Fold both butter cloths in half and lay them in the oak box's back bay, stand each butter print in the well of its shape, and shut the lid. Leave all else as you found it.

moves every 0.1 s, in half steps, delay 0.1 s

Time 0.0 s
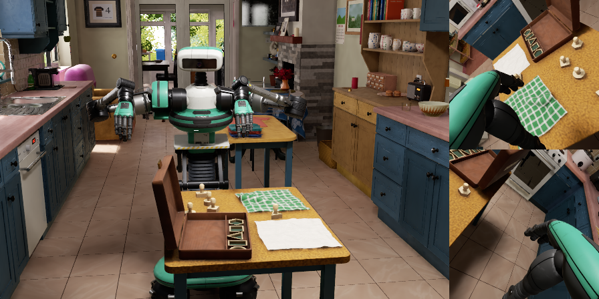C514 R402615757500600500511500401096t515488623i521606624m504606625r487607622l472604602e347603839 L516615771500600501490499600096t515512623i521394624m504394625r487393622l472396602e585598833

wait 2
Li501500500r500511501l500502501
Li502500500m501500500r500542494l502524507
Li502500500m502500500r502563467l506554496
Lr503550448l507561468
Lr502523457l505538455
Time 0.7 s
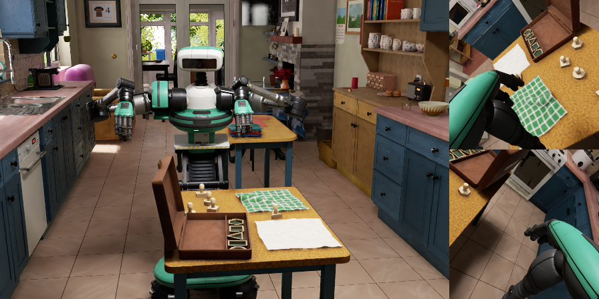C514 R402615757500600500511500401096t515488623i521606624m504606625r487607622l472604602e347603839 L516615771500600501490499600096t515512623i523394624m505394625r488450602l476438605e585598833

Ll501510466
Ll500499484
Lr500500498
Lr500499496l501500496
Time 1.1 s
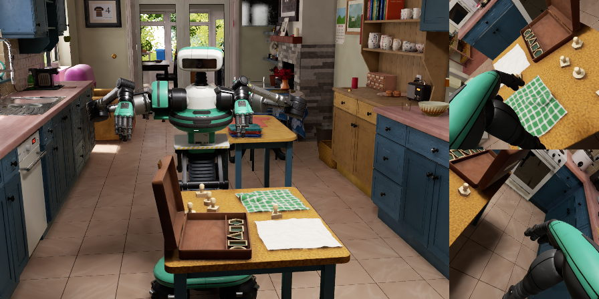C514 R402615757500600500511500401096t515488623i521606624m504606625r487607622l472604602e347603839 L516615771500600500490499600096t515512623i523394624m506394625r490461570l478461562e585598833

Ri501500500r500489501l500498501
Ri502500500m501500500r500458494l502476507 Lr500500498
Ri502500500m502500500r502437467l506446496 Lr500500499
Rm502500500r503450448l507439468
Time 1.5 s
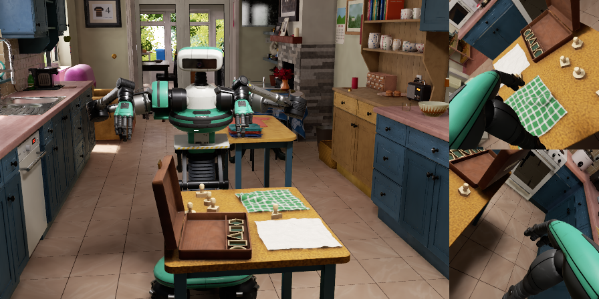C514 R402615757500600500511500401096t515488623i523605624m504606625r487576620l473589608e347603839 L516615771500600500490499600096t515512623i523394624m506394625r490460567l479461559e585598833

Rl505462455
Rl501489465
Rl500500486
Ri500498501r500500495l500501494 Li501502501
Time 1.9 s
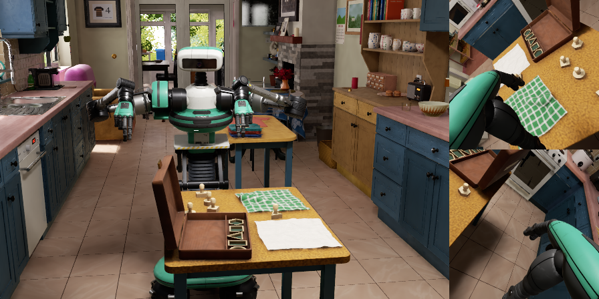C514 R402615757500600500511500401096t515488623i523606624m506606625r490540571l478538564e347603839 L516615771500600500490499600096t515512623i523394624m506394625r490460566l479461559e585598833

R500494500t500506501i500491501m500494500 L500490502t500494501i501509501m500506500
R500484500t500511501i500486501m500488500 L502476502t500489501i500514501m500512500
R500470502t500511501i501488500m500488500 L505460517500504500500t500489501i500512500m500512500
R500456502t500512500i501490500m500488500 L512450540500508500500t500488500i500510500m500512500
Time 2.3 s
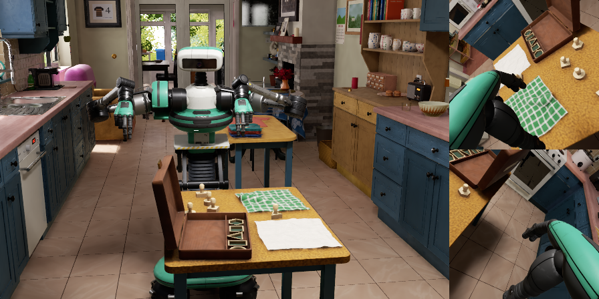C514 R402613757500600500511500401084t515496624i523593626m506598625r490540566l478539560e348604837 L517612772500600500490500600084t515504624i524407626m506402625r490460566l479461559e585597833

R500456502t500513500i500489500m500488500 L522456566500512500500t500488500i500511500m500512500
R502466502t500512500i500489500m500488500 L527476581500516500500t500488500i500511500m500512500
R502480502t500507500i500496500 L524494575500516500500t500493500i500504500
Rt500511499i500496499m500495499r500501499l500500499 L518500554500512500500t500489499i500504499m500504499r500499498
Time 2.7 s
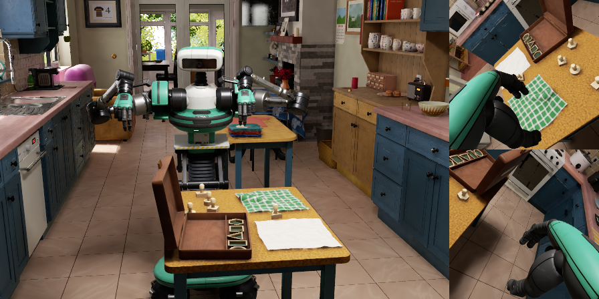C514 R402605757500600500511500401056t515510624i524580626m506583625r490540566l478539560e350604832 L521605786500600500500500600056t515490624i524419626m506417625r490460566l479461559e592594845

Rt500501500i500497500m500498500 L509500530t500499500i500503500m500502500r500499500
R498500498t500499500i500499500 Lt500497500m500503500
Rt501512499i499493500m500492499r500500499l501500499 Lt501489499i499507500m500507499r500500499l500500499
Rt500502500i500499500m500498500r500500501l501500500 Lt500498500i500501500m500502500r500501500l500500501
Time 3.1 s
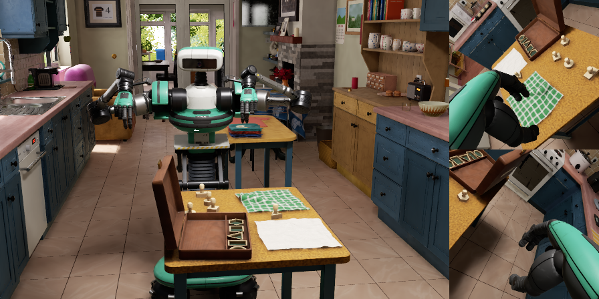C514 R402605757500600500511500401050t515514624i524578625m506580625r490541565l478539559e350604832 L523605791500600500504500600048t515485624i524423625m506421625r490459566l479461559e593594849

Li500499500
Rm500502501l500500501 Lr500500501l500500501
R506500501501500496500
R514502502502500490500
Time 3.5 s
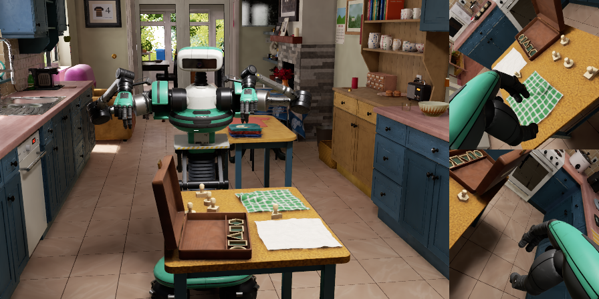C514 R402605757500600500511500401046t515517624i524577625m506578625r490540566l479539560e350604832 L523605791500600500503500600045t515483624i524423625m506423625r490460566l479461560e593594849

R524504504503500482500e494496509
R534506506504502476500e494494511
R543504507505504468500e494494513
R553504511508504461500e491492517
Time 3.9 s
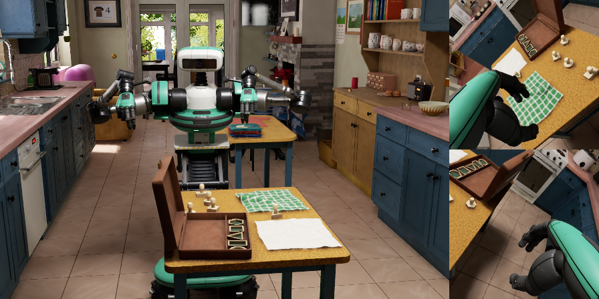C514 R407606758511599502510501401046t515516624i524577625m506577626r490541566l479539560e349604833 L523605791500600500503500600046t515483624i524423625m506423625r490460566l479461560e593594849

R561500514514506454500e491492517
R566496517519510446500e491492519
R572488520525514437500e491488521
R571480524532518430500e487486528
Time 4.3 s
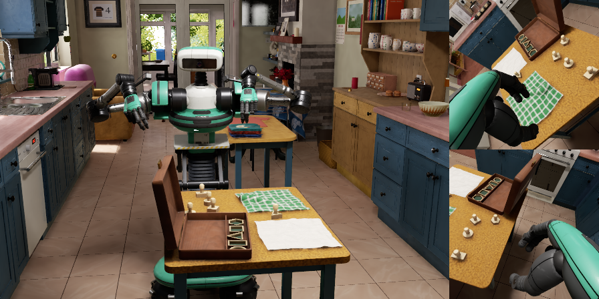C514 R423605762548587511506510401046t515516624i524577625m506577626r490541566l479539560e347601838 L523605791500600500503500600046t515483624i524423625m506423625r490460566l479461560e593594849

R569468524539522425500e487482530
R564456519546526420500e489478529
R555448511557530414500e489480529
R541440499566536409500
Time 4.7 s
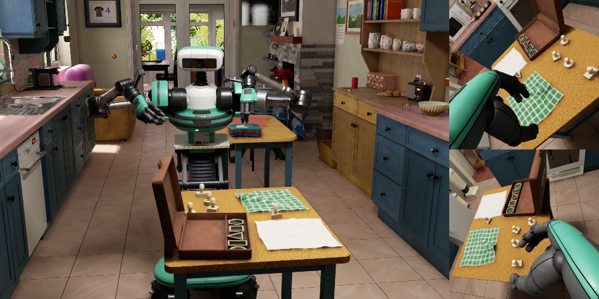C514 R439596767588543519502537407046t515516624i524577625m506577626r490541566l479539560e345598843 L523605791500600500503500600046t515483624i524423625m506423625r490460566l479461560e593594849

R523436484574542407500
R501436468581544404500
R479440454583544404500
R462446447582542406500
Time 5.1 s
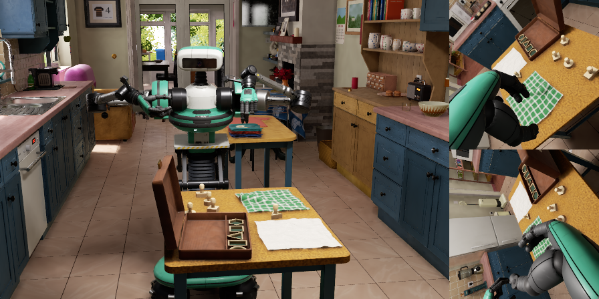C514 R442580761596472493518576438046t515516624i524577625m506577626r490541566l479539560e343592849 L523605791500600500503500600046t515483624i524423625m506423625r490460566l479461560e593594849

R452448449578540407500
R445448454571534412500e497482520
R441448462562528417500
R442454468558524418500
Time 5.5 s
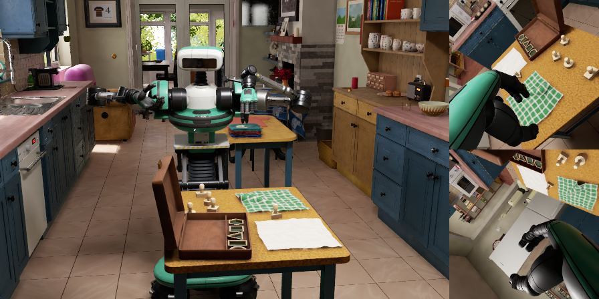C514 R432569750561439449553579469046t515516624i524577625m506577626r490541566l479539560e343588853 L523605791500600500503500600046t515483624i524423625m506423625r490460566l479461560e593594849

R440466472558524420500
R439480476560522421500
R440496480559520423500
R446512485561520425500e500494514
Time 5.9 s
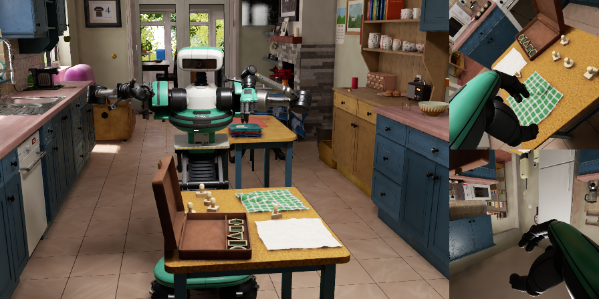C514 R415563742509451413590541486046t515516624i524577625m506577626r490541566l479539560e342585857 L523605791500600500503500600046t515483624i524423625m506423625r490460566l479461560e593594849

R451524492561520427500e499494516
R455536501562518429500e499496520
R456542509562520431500e498500522
R455550517564524433500e500496522
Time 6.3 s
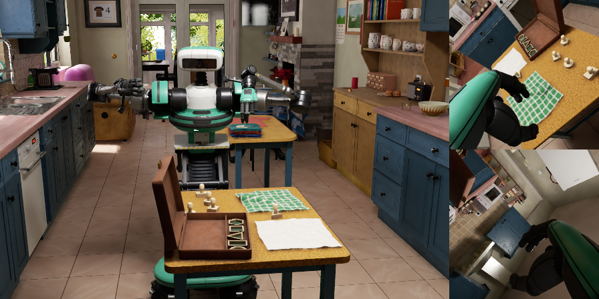C514 R405569740482491402598502482046t515516624i524577625m506577626r490541566l479539560e342585860 L523605791500600500503500600046t515483624i524423625m506423625r490460566l479461560e593594849

R453558525565530436500e500494526
R449564536567536440500e501490529
R449566550566538442500e503494531
R453562561566540446500e500498535
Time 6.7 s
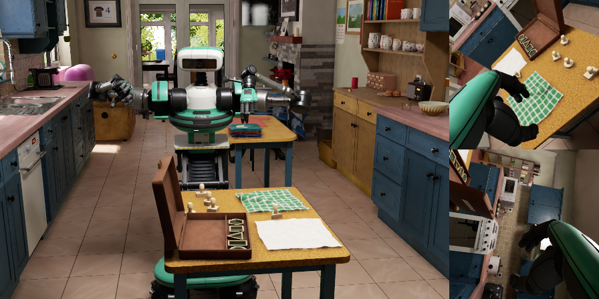C514 R394584746471547417585473455046t515516624i524577625m506577626r490541566l479539560e342583866 L523605791500600500503500600046t515483624i524423625m506423625r490460566l479461560e593594849

R462558571563538452500e503498531
R472548572558536457500e503496529
R482540572553532462500e504496527
R489532569548528467500e502500523
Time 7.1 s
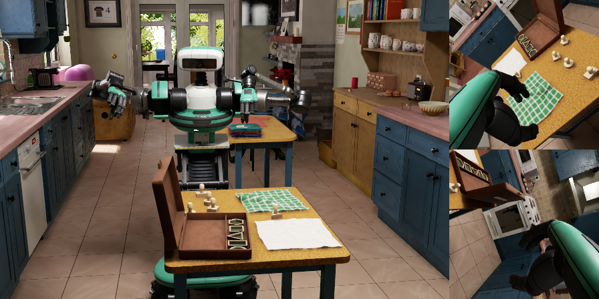C514 R386598764480589460554476419046t515516624i524577625m506577626r490541566l479539560e343582875 L523605791500600500503500600046t515483624i524423625m506423625r490460566l479461560e593594849

R494524564541522472500e503502519
R497516556534518477500e503500517
R500512549529516483500e502500512
R502508537523512485500e503498509
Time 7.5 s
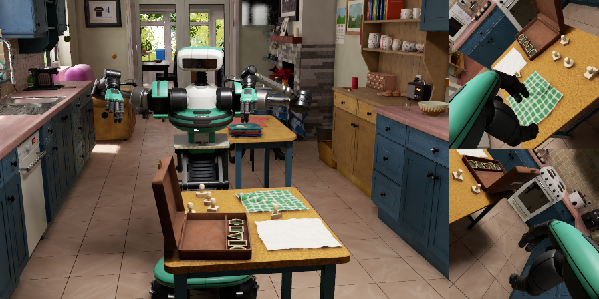C514 R385603777492599486538490408046t515516624i524577625m506577626r490541566l479539560e344582878 L523605791500600500503500600046t515483624i524423625m506423625r490460566l479461560e593594849

R502504527516508490500e501500506 L500500500
R499502516511506494500
hold
hold
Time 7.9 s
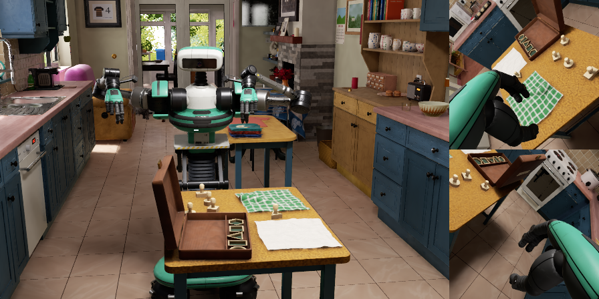C514 R385605783500600500530500405046t515516624i524577625m506577626r490541566l479539560e344582880 L523605791500600500503500600046t515483624i524423625m506423625r490460566l479461560e593594849

hold
hold
B500503498
B499507495
B498511491
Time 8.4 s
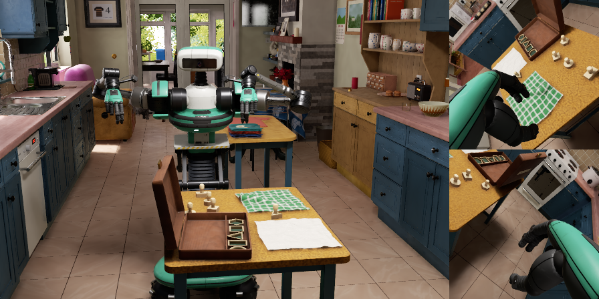C514 R385605784500600500530500405046t515516624i524577625m506577626r490541566l479539560e345582881 L523605791500600500504500600046t515483624i524423625m506423625r490460566l479461560e594594849

B498515489
R504498503 B497520486
B497524483
B496527480
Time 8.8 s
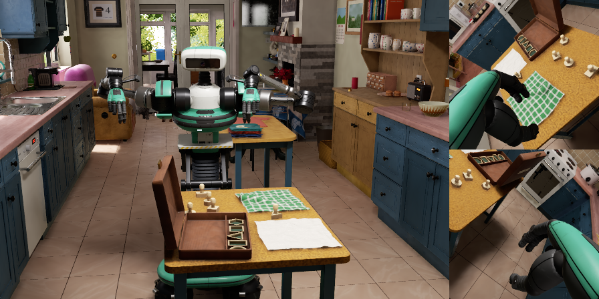C514 R388605788500600500527500404046t515516624i524577625m506577626r490541566l479539560e351582885 L526605791500600500507500600046t515483624i524423625m506423625r490460566l479461560e599594847

B496530477
B496534475
B496538472
B495541470
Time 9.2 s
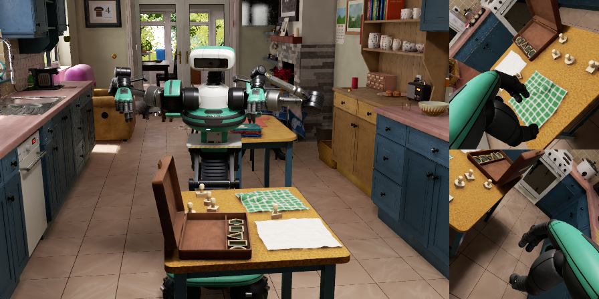C514 R396605797500600500520500402046t515516624i524577625m506577626r490541566l479539560e368582899 L533605790500600500514500599046t515483624i524423625m506423625r490460566l479461560e612594839

B494544468
B494546466
B494549463
B494552461
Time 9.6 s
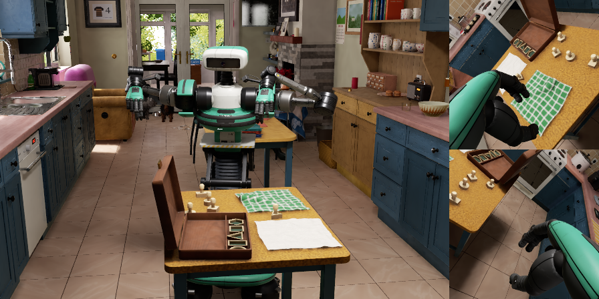C514 R405605807500600500511500401046t515516624i524577625m506577626r490541566l479539560e384582910 L542605789500600500523500597046t515483624i524423625m506423625r490460566l479461560e622594832

B494554460
B494556459
B494558458
B494559457
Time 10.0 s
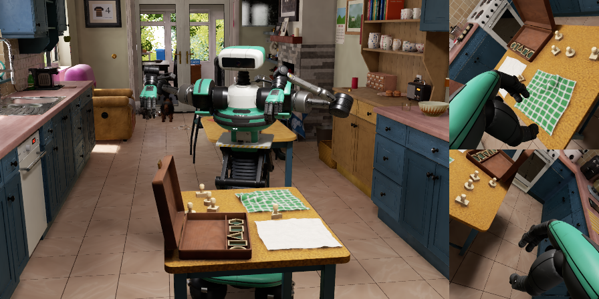C514 R421605821500600500498500400046t515516624i524577625m506577626r490541566l479539560e417582927 L554605785500600500535500594046t515483624i524423625m506423625r490460566l479461560e642594815

B493560456
B493561455
B493562454
B494562454
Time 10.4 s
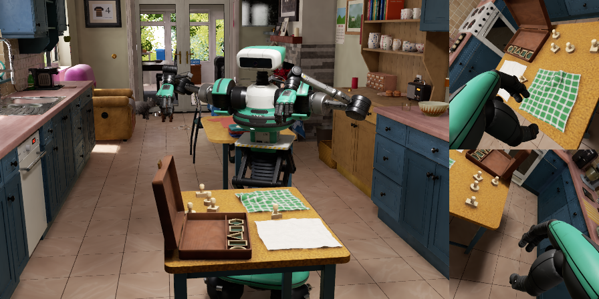C514 R439605833500600500485500401046t515516624i524577625m506577626r490541566l479539560e449582939 L566605779500600500547500588046t515483624i524423625m506423625r490460566l479461560e657594797

B493562454
B493561455
B493561455
B494560456
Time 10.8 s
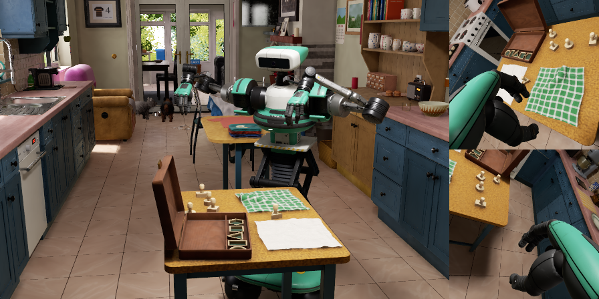C514 R457605841500600500473500404046t515516624i524577625m506577626r490541566l479539560e475582944 L576605773500600500557500582046t515483624i524423625m506423625r490460566l479461560e667594783

B494559456
B494558457
B493556459
B493554460
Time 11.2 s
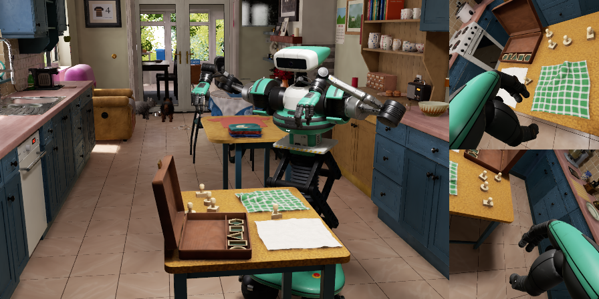C514 R479605848500600500460500408046t515516624i524577625m506577626r490541566l479539560e515582948 L587605763500600500569500573046t515483624i524423625m506423625r490460566l479461560e679594758

B494552462
B495550463
B495547466
B495544467
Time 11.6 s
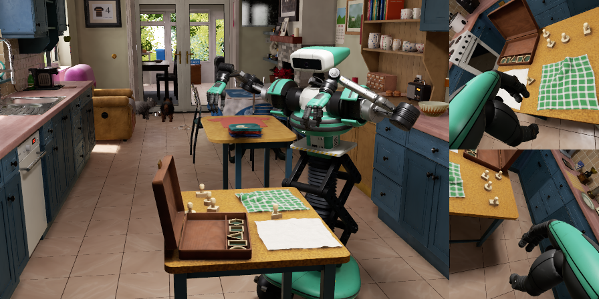C514 R495605851500600500451500413046t515516624i524577625m506577626r490541566l479539560e537582947 L594605756500600500575500566046t515483624i524423625m506423625r490460566l479461560e684594744

B495541470
B495537472
B495534475
B496531477
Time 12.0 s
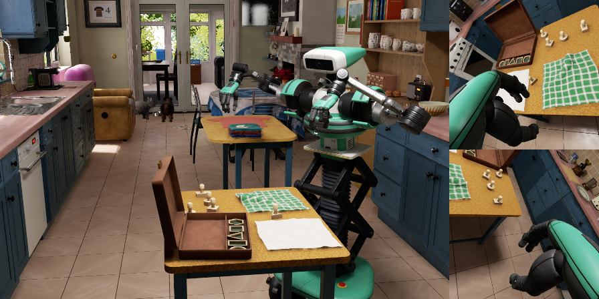C514 R509605853500600500443500418046t515516624i524577625m506577626r490541566l479539560e560582944 L599605749500600500581500559046t515483624i524423625m506423625r490460566l479461560e688594729

B496528480
B497523482
B497519485
B498515489
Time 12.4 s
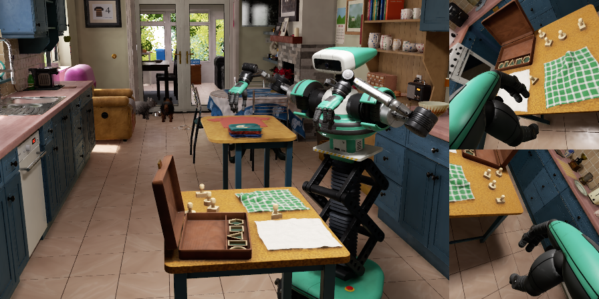C514 R520605853500600500438500422046t515516624i524577625m506577626r490541566l479539560e578582941 L603605743500600500585500553046t515483624i524423625m506423625r490460566l479461560e690594716

B498512492
B499507495
hold
hold
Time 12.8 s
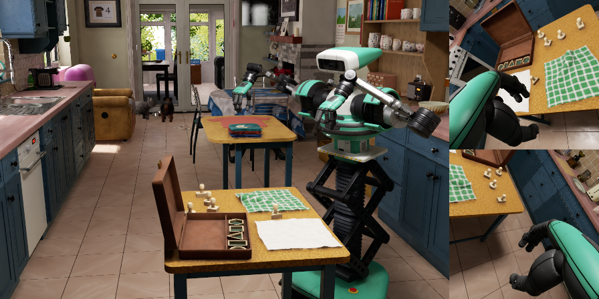C514 R523605853500600500436500423046t515516624i524577625m506577626r490541566l479539560e582582940 L604605741500600500586500551046t515483624i524423625m506423625r490460566l479461560e691594714

hold
B500501499
B502506497
B504513494
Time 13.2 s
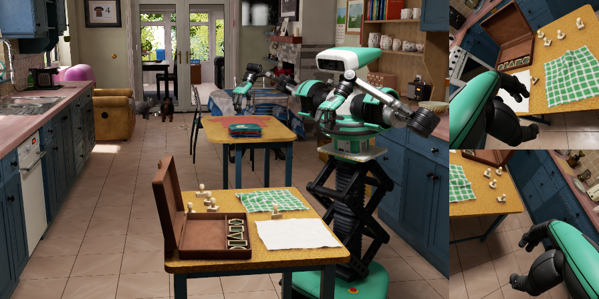C514 R523605853500600500436500423046t515516624i524577625m506577626r490541566l479539560e583582939 L604605742500600500586500551046t515483624i524423625m506423625r490460566l479461560e691594713

B506520490
B508527486
B511534483
B513540479
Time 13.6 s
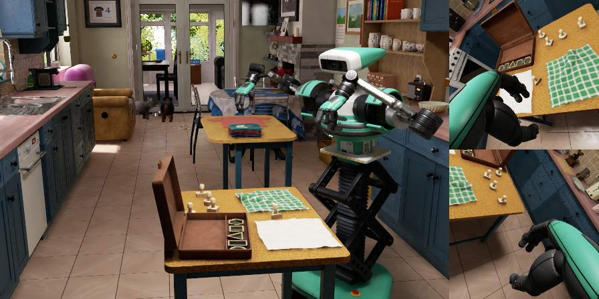C514 R527605849500600500434500425046t515516624i524577625m506577626r490541566l479539560e591582931 L604605734500600500588500548046t515483624i524423625m506423625r490460566l479461560e690594701

B515545476
B517551474
B518556472
B520559469
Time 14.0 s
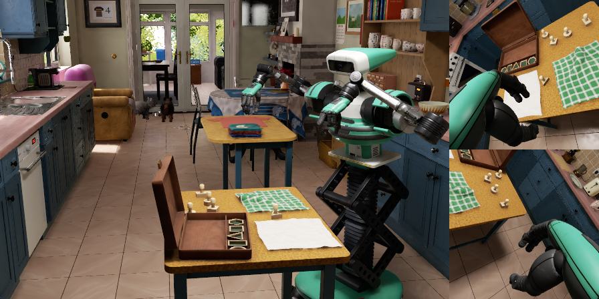C514 R536605838500600500428500430046t515516624i524577625m506577626r490541566l479539560e606582915 L604605718500600500591500542046t515483624i524423625m506423625r490460566l479461560e687594677

B521562467
B522566466
B523569465
B524570464
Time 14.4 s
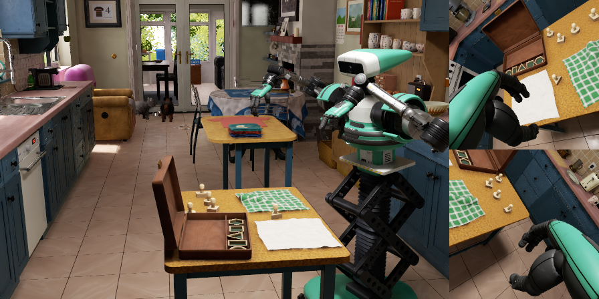C514 R546605822500600500422500438046t515516624i524577625m506577626r490541566l479539560e623582891 L602605696500600500595500533046t515483624i524423625m506423625r490460566l479461560e681594647

B524570463
B524570463
B523569464
B523568465
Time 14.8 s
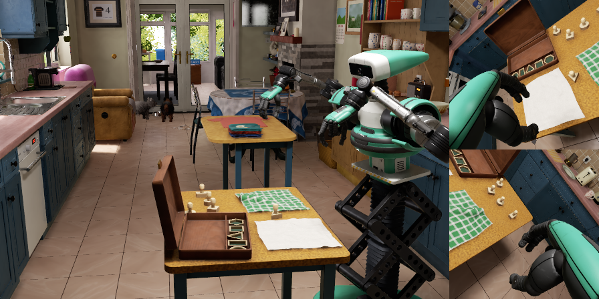C514 R555605803500600500416500446046t515516624i524577625m506577626r490541566l479539560e639582864 L598605672500600500598500522046t515483624i524423625m506423625r490460566l479461560e670594615

B522566466
B521563467
B520559469
B518555471
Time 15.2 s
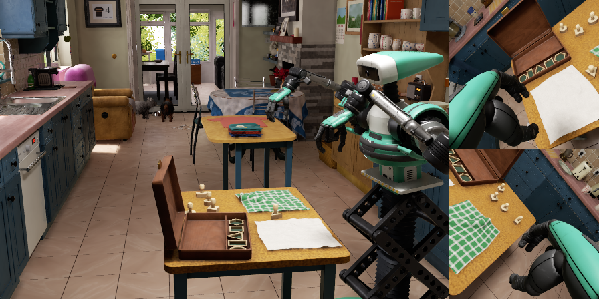C514 R562605785500600500411500455046t515516624i524577625m506577626r490541566l479539560e652582838 L591605650500600500599500512046t515483624i524423625m506423625r490460566l479461560e658594587

B517550474
B515545477
B513540480
B510533482
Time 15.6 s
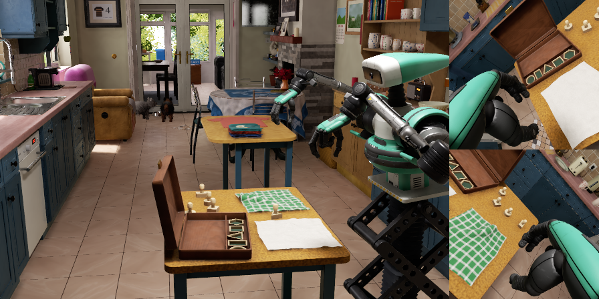C514 R565605771500600500408500462046t515516624i524577625m506577626r490541566l479539560e659582819 L585605635500600500600500505046t515483624i524423625m506423625r490460566l479461560e647594568

B508526486
B506520490
B504513494
hold
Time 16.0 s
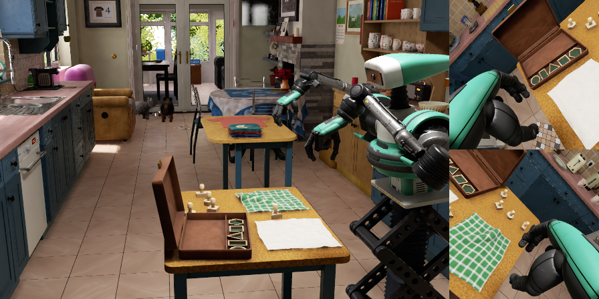C514 R567605765500600500406500465046t515516624i524577625m506577626r490541566l479539560e661582811 L581605628500600500600500501046t515483624i524423625m506423625r490460566l479461560e643594561

hold
hold
hold
hold
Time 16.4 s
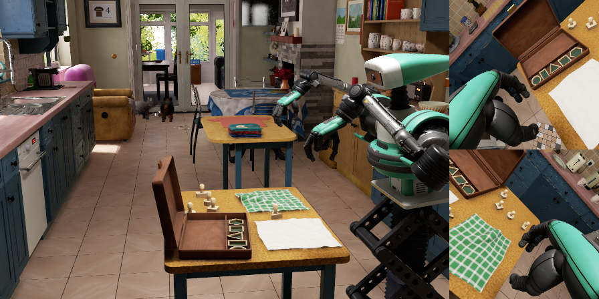C514 R567605765500600500406500466046t515516624i524577625m506577626r490541566l479539560e662582810 L581605628500600500600500501046t515483624i524423625m506423625r490460566l479461560e642594559

hold
R498508486 L496516499
R495518471498502500500 L489534504502500500500
R491534446 L479564505504500501500
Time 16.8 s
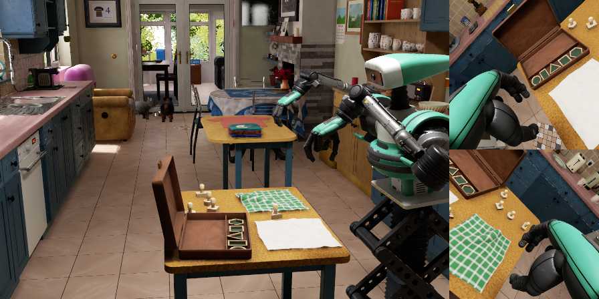C514 R567605763500600500406500466046t515516624i524577625m506577626r490541566l479539560e661582810 L581606627500600500600500501046t515483624i524423625m506423625r490460566l479461560e642594559

R484546424498504500500 L473590506504500501500
R478554409498504498500 L471604505506500501500
R477556405496504497500 L471608505506500499500
R479558405496504499500 L474608508506500499500
